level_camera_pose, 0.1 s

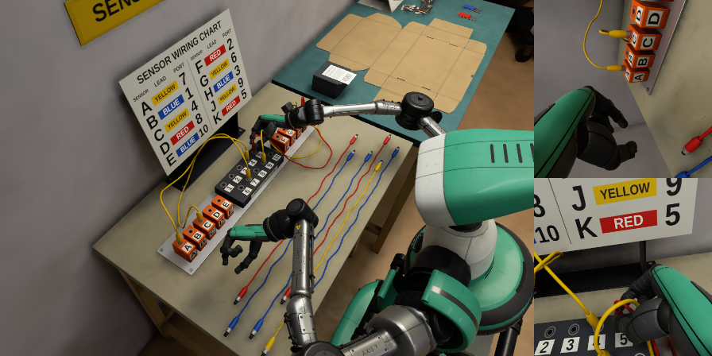R -26 877 854, -56 72 -41, -59 0 81, 0, tips 15 36 124, 16 56 125, 7 45 63, -10 43 56, -22 41 51. L -71 844 408, -41 69 -60, 83 1 -56, 11, tips 16 -29 124, 15 -65 125, 6 -44 74, -10 -40 66, -21 -39 59. Base. Camera 1805, 1 78 63, 100 -2 0
R494719463444572459441500581000t500500500i500500500m500500500r500500500l500500500 L482711352459569440583501444011t500500500i500500500m500500500r500500500l500500500 B500500500

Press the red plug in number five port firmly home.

R494721464445573459441500581000t504530486i505472486 Lt501500500i499500500m500501499
